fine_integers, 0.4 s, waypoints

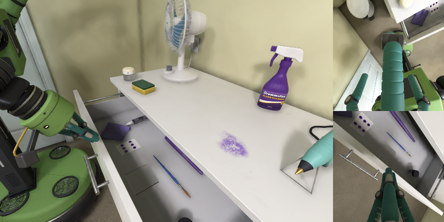R 268 -596 236, 57 3 -82, 80 -23 55, 2. L 451 -30 561, 0 0 -100, 0 -100 0, 102. Camera 240 -963 515, 49 70 -52, 83 -56 3
26842,-59623,23608,21154,16841,6845,182,45148,-3011,56132,31393,32,-1,10200

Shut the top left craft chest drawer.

23711,-62865,18102,21081,14728,7616,1,45159,-3028,56131,31398,28,14,10200
